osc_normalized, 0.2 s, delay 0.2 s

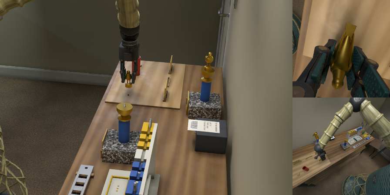R 716 -1 93, 0 0 -100, 91 -42 0, 30. Camera 192 -1682 940, 30 83 -47, 95 -32 4

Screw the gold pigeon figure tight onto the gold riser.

[-0.064, -0.209, 0.195, 0.004, 0.005, 0.090, 0.63]
